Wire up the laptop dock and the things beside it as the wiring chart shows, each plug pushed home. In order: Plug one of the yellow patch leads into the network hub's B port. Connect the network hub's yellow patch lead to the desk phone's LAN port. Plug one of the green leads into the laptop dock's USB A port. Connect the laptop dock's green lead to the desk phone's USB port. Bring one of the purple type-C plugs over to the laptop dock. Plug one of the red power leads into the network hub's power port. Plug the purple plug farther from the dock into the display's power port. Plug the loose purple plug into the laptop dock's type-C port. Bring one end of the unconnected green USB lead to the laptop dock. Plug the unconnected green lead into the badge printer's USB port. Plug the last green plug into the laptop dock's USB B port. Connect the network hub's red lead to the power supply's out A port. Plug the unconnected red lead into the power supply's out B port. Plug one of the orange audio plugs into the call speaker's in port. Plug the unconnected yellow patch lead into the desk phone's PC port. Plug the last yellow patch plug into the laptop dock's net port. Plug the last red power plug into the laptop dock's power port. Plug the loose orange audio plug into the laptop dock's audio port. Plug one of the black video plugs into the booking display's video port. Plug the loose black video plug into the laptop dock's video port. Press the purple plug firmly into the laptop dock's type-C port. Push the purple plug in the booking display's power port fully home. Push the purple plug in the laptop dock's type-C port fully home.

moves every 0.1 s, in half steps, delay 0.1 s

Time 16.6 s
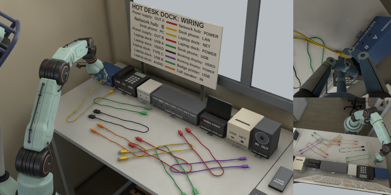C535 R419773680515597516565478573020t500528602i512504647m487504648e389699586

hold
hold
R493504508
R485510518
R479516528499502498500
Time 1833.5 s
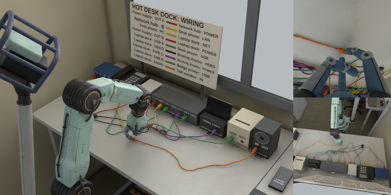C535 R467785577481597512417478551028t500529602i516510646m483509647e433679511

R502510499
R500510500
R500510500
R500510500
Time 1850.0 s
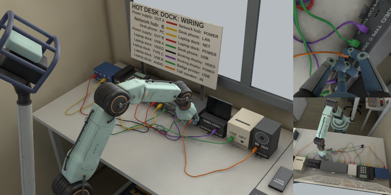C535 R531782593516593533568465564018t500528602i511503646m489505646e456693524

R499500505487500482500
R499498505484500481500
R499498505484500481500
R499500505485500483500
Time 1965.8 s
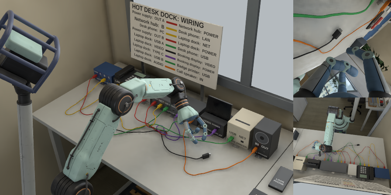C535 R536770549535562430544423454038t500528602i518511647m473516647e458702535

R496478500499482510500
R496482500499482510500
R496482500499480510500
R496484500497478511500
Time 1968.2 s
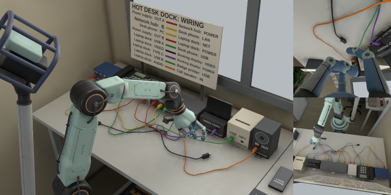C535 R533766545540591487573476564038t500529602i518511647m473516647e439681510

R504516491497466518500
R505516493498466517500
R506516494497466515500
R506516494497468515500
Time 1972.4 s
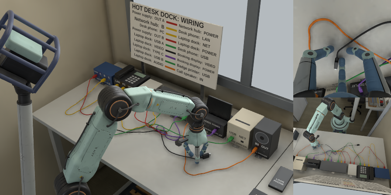C535 R534788543500600499502501600033t500468647i518511647m482510647e459691515

hold
hold
Rt500510500
Rt500520500
Rt500521499
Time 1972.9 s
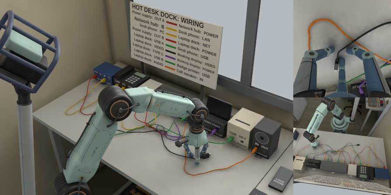C535 R534789543500600499502501600030t500473647i518511647m482510647e459692515

Rt500518497
Rt500513497
Rt500507498
Rt500503499
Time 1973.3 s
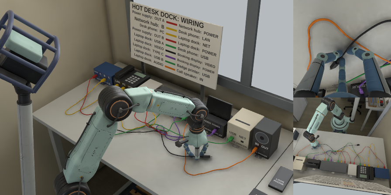C535 R534789543500600499502501600016t500495645i518511647m482511647e459692515

hold
hold
hold
hold
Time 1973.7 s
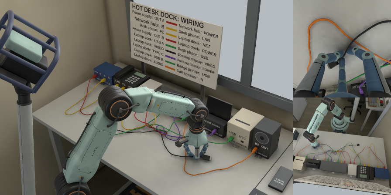C535 R534789543500600499502501600015t500496645i518511647m482510647e459692515

hold
Rt500505496
hold
hold
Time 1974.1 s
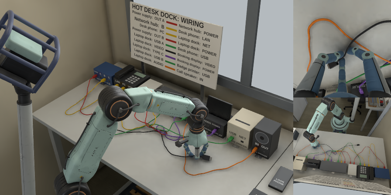C535 R534789543500600499502501600013t500498643i518511647m482510647e459692515

Rt500502499
hold
hold
hold
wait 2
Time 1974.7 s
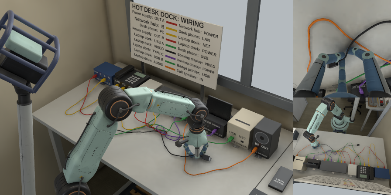C535 R534789543500600499502501600012t500500642i518511647m482510647e459692515

Rt500477505
Rt500478504
Rt500477503
Rt500485501
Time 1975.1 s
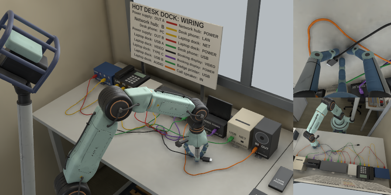C535 R534789543500600499502501600025t500480646i518511647m482510647e459692515

hold
hold
hold
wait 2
R501490502
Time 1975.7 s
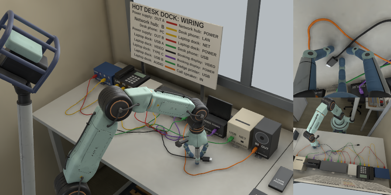C535 R534789543500600499502501600033t500468647i518511647m482510647e459692515

R501478502
R501472502
R499472503
R498474501
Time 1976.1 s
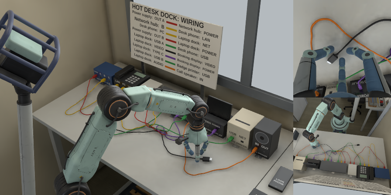C535 R534785543500600499502501600033t500468647i518511647m482510647e458691515

R501472502500502500500
R501470502502506499500
R500472500502510499500
R500476500500512500500
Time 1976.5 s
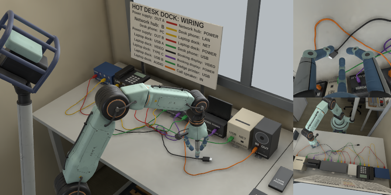C535 R534778543501600500504500600033t500468647i518511647m482510647e457690514

R501478502500514500500
R501480502502518499500
R500480500502522499500
R501484497502524499500
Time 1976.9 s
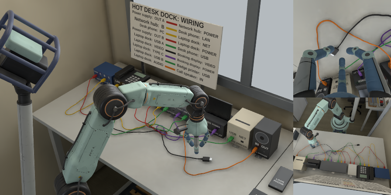C535 R534773544501600500515499599033t500468647i518511647m482510647e455689513

R501488497502528499500
R502492499501530497500
R502494499501532497500
R502496499502534499500
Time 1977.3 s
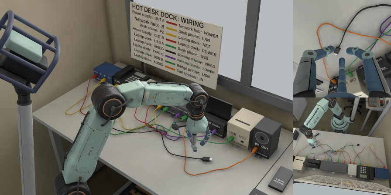C535 R535771543503600501536498593033t500468647i518511647m482510647e454688513

R501498497503538498500
R501502497502540496500
R501504497502540496500
R503506498503540498500
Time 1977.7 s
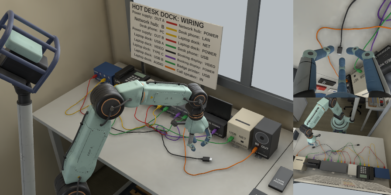C535 R535770543505600501561496579033t500468647i518511647m482510647e453687512

R503508498502542499500
R503512498501542497500
R503512498502542496500
R503512498503542498500
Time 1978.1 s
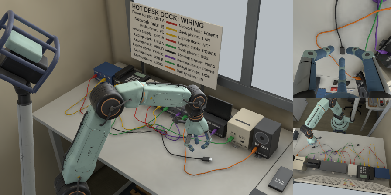C535 R536772542507600501582494556033t500468647i518511647m482510647e453687512

R505514497503540498500
R505516497502538496500
R505516497502536496500
R506516499502534499500
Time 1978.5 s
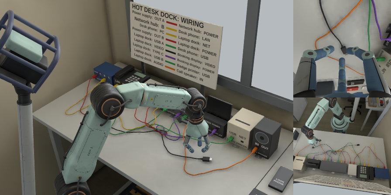C535 R537775542509600500596491528033t500468647i518511647m482510647e453687512

R506516499502532499500
R505516497501530497500
R503514498501530497500
R503514498502526499500
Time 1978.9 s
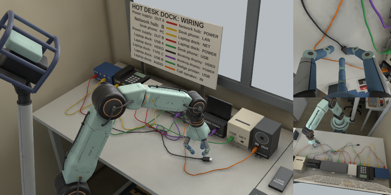C535 R538779541511599499599489503033t500468647i518511647m482510647e454688513

R505514497502524499500
R505512497501522497500
R503510498501516497500
R502506499502510499500
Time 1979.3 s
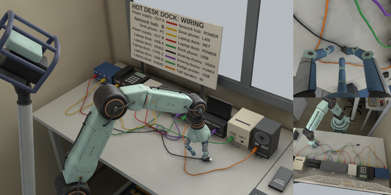C535 R539782541512599498598488484033t500468647i518511647m482510647e456689514

hold
R500500500500500500500
hold
Rt500510500i502501500m499501500
Rt500523498
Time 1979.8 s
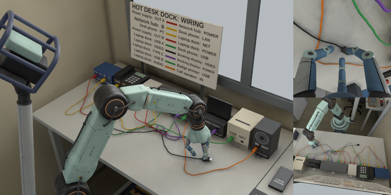C535 R539782540512599498597488480033t500468647i518511647m482510647e456689514

Rt500532487
Rt500536475
Rt500532471
Rt500524474
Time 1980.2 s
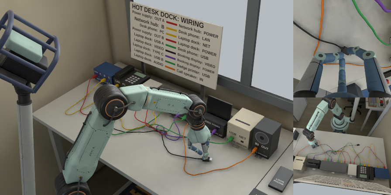C535 R539782540512599498597488480016t500503634i520512647m481511647e456689514

Rt500515482
Rt500506487
hold
Rt500500496
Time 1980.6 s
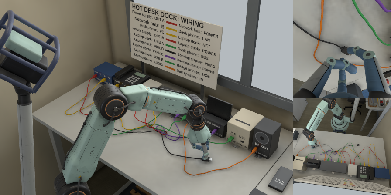C535 R539782540512599498597488480033t500528606i520512647m481511647e456689514

Rt500500498
hold
hold
R502504499
R503508501500502500500t500500501
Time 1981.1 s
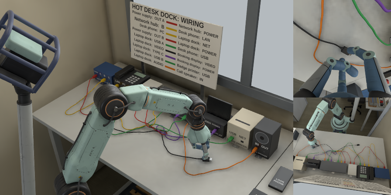C535 R539783540512599498597488480033t500528602i520512647m481511647e456689514

R501512502500504500500
R501514502500504500500
R501514502500504500500
R501512502500504500500
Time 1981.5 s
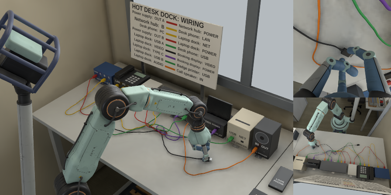C535 R540785541512599497597488478033t500528602i520512647m481511647e457690514

R500510500500504500500
R502510499
R503506501500502500500
hold
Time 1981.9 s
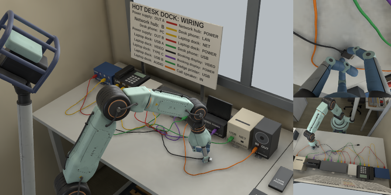C535 R540788541512599497596488475033t500528602i520512647m481511647e458691515

hold
hold
hold
R497502499
R497506499
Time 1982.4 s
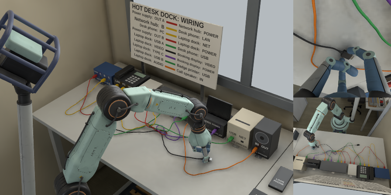C535 R540788541512599497596488475033t500528602i520512647m481511647e458691515

R498508501
R500510500
R500510500
R500500500
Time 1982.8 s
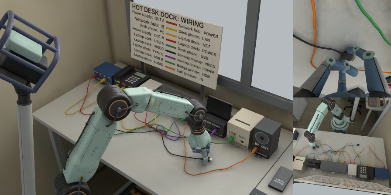C535 R540789541512599497596488475033t500528603i520512647m481511646e458691515

Rm499501501
hold
Ri499500500m499500500
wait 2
Rm499500500
hold
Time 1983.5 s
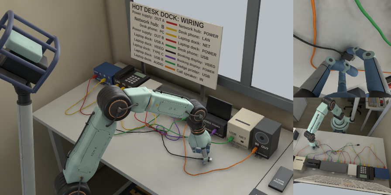C535 R540789541512599497596488475033t500528603i519512646m480511647e458691515

R500498500
hold
hold
Rm501500500
hold
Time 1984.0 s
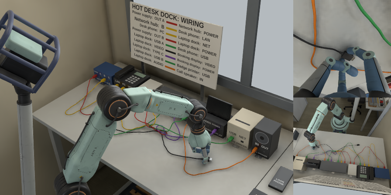C535 R540789541512599497596488475033t500528602i519512646m480511647e458691515

Ri492495500m509495500
hold
hold
Ri490495498m510495498
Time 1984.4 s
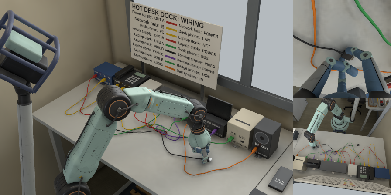C535 R540789541512599497596488475028t500528603i517509648m483509648e458691515

Ri486494496m514494496
Ri482494494m518493494
Ri479494491m521494491
Ri476496488m524495488
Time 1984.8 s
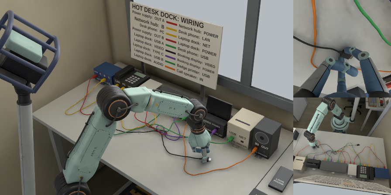C535 R540788541512599497596488475025t500528602i516506649m484506649e458691515

Ri476499488m524498488
hold
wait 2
R499490503500498500500
R500478504500496500500
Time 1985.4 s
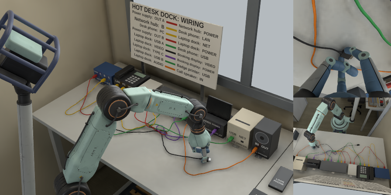C535 R540788541512599497596488475025t500528602i516506648m485506648e458691515

R502472508500494500500
R502474511500492500500
R501478513500488500500
R502482515502484499500
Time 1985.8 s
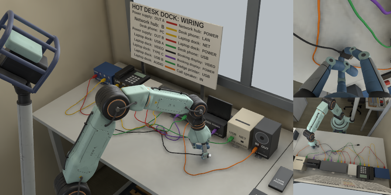C535 R540783542512599497597488479025t500528603i516506648m485506648e457690515

R504490519501480497500
R505496520499476498500
R502500524500472500500
R503502526500472500500
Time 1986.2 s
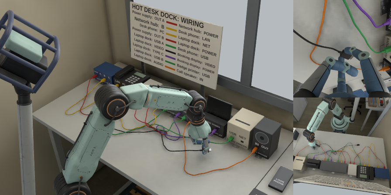C535 R541781546513599499599487494025t500528602i516506648m485506648e457690515

R502502527499470498500
R500502528501470497500
R497502527501470497500
R496500525499470498500
